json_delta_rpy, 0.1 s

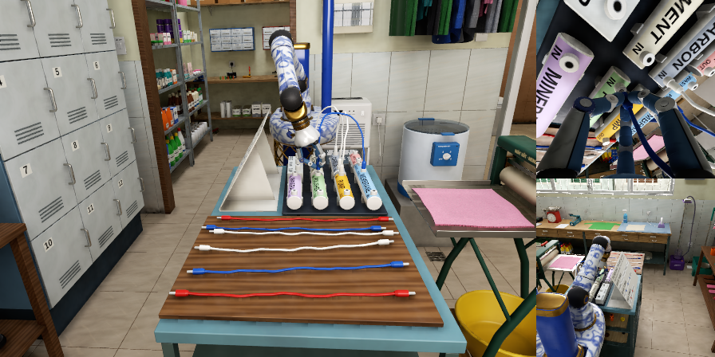R 595 73 907, -8 35 -93, -17 92 36, 9, tips 0 -10 145, 11 6 146, -12 7 146. Base. Camera 1825 9 1345, -92 -8 -37, -8 100 -4

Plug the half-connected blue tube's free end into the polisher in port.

{"arm": {"position": {"x": 0.0, "y": 0.0, "z": -2.7}, "grip": 0.09}}
